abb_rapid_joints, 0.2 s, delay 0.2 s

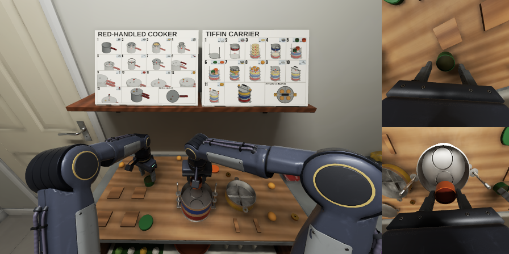R joints -22 29 16 94 -33 66 52, 452 -23 150, 18 0 -98, 1 100 0, 50. L joints -10 38 -11 80 -15 64 -22, 543 223 68, 0 0 -100, 50 87 0, 66. Torso joints 436. Base. Head 0 31. Camera 63 1 653, 86 0 -51, 0 -100 0
T_ROB_R: MoveAbsJ [-22.5,29.0,16.1,94.3,-33.4,65.7,52.0], vmax, fine, tool0;
T_ROB_R: g_MoveTo 50.2;
T_ROB_L: MoveAbsJ [-9.8,37.7,-11.0,80.1,-15.1,63.9,-22.1], vmax, fine, tool0;
T_ROB_L: g_MoveTo 65.5;
Set_torso [435.9];
Set_base [0.0,0.0,0.0];
Set_head [0.0,30.8];

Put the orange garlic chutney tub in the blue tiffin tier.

T_ROB_R: MoveAbsJ [-21.9,30.7,15.2,96.7,-34.3,62.0,53.0], vmax, fine, tool0;
T_ROB_R: g_MoveTo 48.8;
Set_base [0.0,-0.1,0.0];
Set_head [-0.1,30.9];
